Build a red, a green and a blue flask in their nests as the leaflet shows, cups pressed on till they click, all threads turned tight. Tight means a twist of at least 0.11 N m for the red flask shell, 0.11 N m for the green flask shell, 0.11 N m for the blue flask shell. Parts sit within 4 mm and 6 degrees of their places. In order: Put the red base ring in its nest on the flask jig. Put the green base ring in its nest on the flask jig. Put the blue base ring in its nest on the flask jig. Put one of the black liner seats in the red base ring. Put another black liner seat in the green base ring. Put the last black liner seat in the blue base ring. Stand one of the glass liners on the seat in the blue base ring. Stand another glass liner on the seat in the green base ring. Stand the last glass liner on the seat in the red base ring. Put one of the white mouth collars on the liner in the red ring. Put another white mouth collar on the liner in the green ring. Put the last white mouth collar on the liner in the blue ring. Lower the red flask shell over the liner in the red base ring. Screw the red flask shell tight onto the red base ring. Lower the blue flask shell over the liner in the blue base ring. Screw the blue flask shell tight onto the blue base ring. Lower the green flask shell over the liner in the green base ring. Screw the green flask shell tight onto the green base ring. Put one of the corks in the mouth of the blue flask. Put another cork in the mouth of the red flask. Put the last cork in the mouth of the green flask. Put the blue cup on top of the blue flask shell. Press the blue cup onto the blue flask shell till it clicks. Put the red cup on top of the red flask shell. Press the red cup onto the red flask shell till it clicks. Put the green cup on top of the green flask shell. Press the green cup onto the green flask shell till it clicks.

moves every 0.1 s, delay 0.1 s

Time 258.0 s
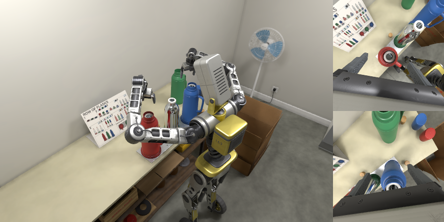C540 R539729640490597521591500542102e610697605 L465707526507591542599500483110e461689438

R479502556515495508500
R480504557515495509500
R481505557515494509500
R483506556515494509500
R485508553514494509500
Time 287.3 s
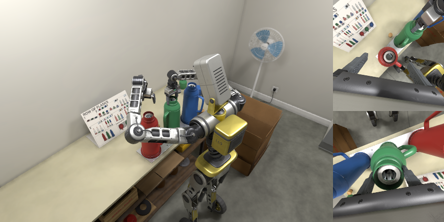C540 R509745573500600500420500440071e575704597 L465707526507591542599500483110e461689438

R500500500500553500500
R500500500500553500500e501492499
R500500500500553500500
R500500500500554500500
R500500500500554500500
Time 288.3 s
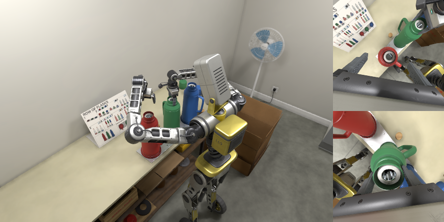C540 R509745573500600500476500597071e577698596 L465707526507591542599500483110e461689438

R500500500500553500500
R500500500500553500500e501491498
R500500500500553500500
R500500500500553500500
R500500500500553500500
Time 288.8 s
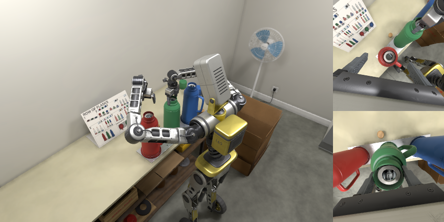C540 R509745573500600500568500574071e577695596 L465707526507591542599500483110e461689438

R500500500500553500500
R500500500500553500500
R500500500500552500500
R500500500500552500500
R500500500500553500500e500489495
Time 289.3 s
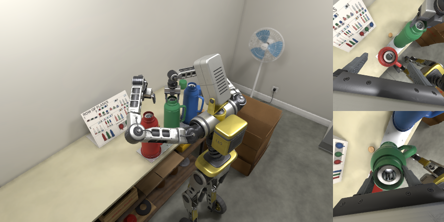C540 R509745573500600500599500485071e578691595 L465707526507591542599500483110e461689438

R500500500500549500500
R500500500500542500500
R500500500500529500500
R499500500500514500500
R500500500500504500519
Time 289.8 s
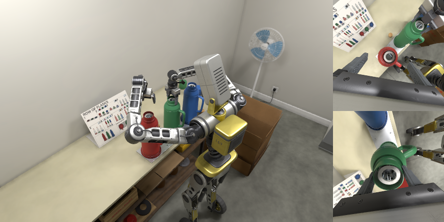C540 R509745573500600500564500423071e578687593 L465707526507591542599500483110e461689438

R500500500
hold
hold
R499501501500492499500
R500501500500478499500
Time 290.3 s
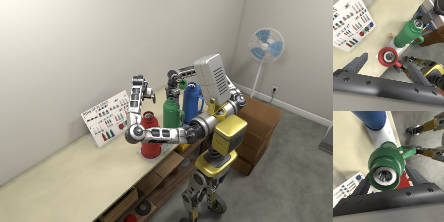C540 R509745573500600500564500423090e578687593 L465707526507591542599500483110e461689438

R500501500500464500500
R500500500499454500500
R500500500500448500500
R500500500500446500500
R500500500500446500500
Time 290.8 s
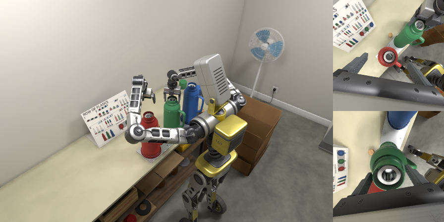C540 R509745573500600500600500490090e578690594 L465707526507591542599500483110e461689438

R500500500500446500500
R500500500500450500500
R500500500500458500500
R500500500500471500500
R500500500500486500500
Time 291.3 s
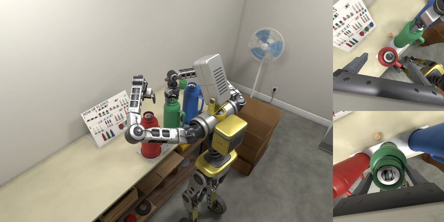C540 R509745573500600500571500571090e577695595 L465707526507591542599500483110e461689438

hold
hold
R500488500
R501476500
R504468502500499500500
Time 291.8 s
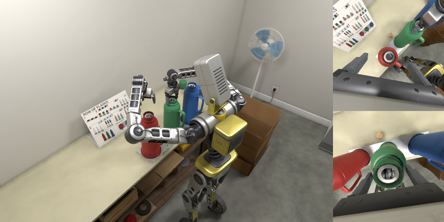C540 R509741573500600500566500575090e577694595 L465707526507591542599500483110e461689438

R510467506500496500480
R525477514500493501500e526489509
R539490522500491501500
R546497526500491501500
R547499526500490500500
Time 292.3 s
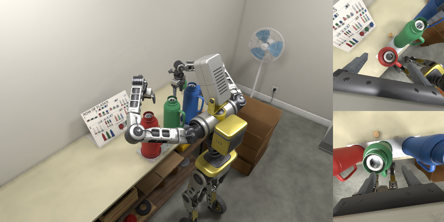C540 R522730580499600500557500582070e588689598 L465707526507591542599500483110e461689438

R546501526501490500500
R545502526501491501500
R545504527500492501500
R545506528500492501500
R543509529501493501500
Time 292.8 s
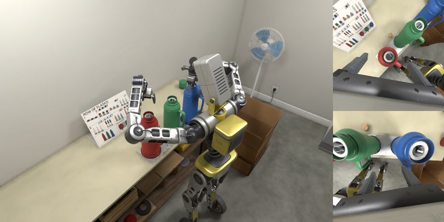C540 R546731594497600501542501591070e614695604 L465707526507591542599500483110e461689438

R541512530501493501500e545514495
R538517531501493501500
R535522532501494501500
R531528531501495502500
R526532531501496502500
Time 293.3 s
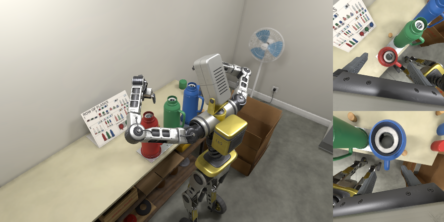C540 R567740610493600502531500595070e638704601 L465707526507591542599500483110e461689438

R521537530501496502500
R517541529501496503500
R513544527501497503500
R510545524501498503500
R506547521501498503500
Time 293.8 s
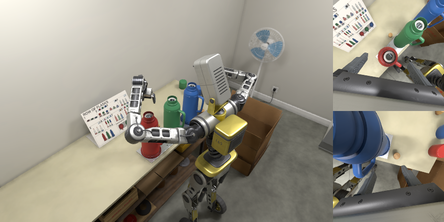C540 R577762626488599502524501597070e650713597 L465707526507591542599500483110e461689438

R504549518501498504500
R503550515501499504500
R502551512501499504500e498506502
R500551510502499504500e494507503
R499550508502500504500
